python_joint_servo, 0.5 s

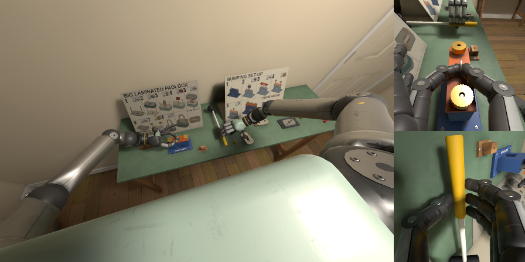R joints 61 64 -105 81 -26 40 26, 467 -291 892, 6 76 -64, 2 64 77, 12, tips 0 -15 144, 23 15 146, 0 15 146, -23 14 146. L joints 35 33 -57 75 -54 30 103, 484 -6 952, -9 -95 -30, -99 11 -3, 0, tips 0 9 143, 23 -78 145, 0 -4 144, -23 -78 145. Torso joints 888. Base. Head -16 58. Camera 121 -20 1599, 50 -15 -85, -28 -96 0
right.servo_j([1.068, 1.112, -1.838, 1.416, -0.459, 0.691, 0.457])
right.gripper.move(0.012)
right.move_thumb(0.000, -0.015, 0.144)
right.move_index(0.023, 0.015, 0.146)
right.move_middle(0.000, 0.015, 0.146)
right.move_ring(-0.023, 0.014, 0.146)
left.servo_j([0.618, 0.572, -0.993, 1.317, -0.941, 0.516, 1.794])
left.gripper.move(0.000)
left.move_thumb(0.000, 0.009, 0.143)
left.move_index(0.023, -0.078, 0.145)
left.move_middle(0.000, -0.004, 0.144)
left.move_ring(-0.023, -0.078, 0.145)
torso.move(0.888)
base.move(0.000, 0.000, 0.000)
head.move(-0.286, 1.021)

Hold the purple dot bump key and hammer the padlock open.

right.servo_j([0.892, 1.003, -1.730, 1.064, -0.358, 1.246, 0.518])
right.gripper.move(0.000)
right.move_thumb(0.000, 0.006, 0.134)
right.move_index(0.023, 0.004, 0.142)
right.move_middle(0.000, 0.003, 0.142)
right.move_ring(-0.023, 0.002, 0.141)
left.servo_j([0.618, 0.571, -0.993, 1.316, -0.940, 0.515, 1.793])
left.move_thumb(0.000, -0.006, 0.135)
left.move_index(0.023, -0.077, 0.145)
left.move_middle(0.000, 0.024, 0.126)
head.move(-0.284, 1.019)
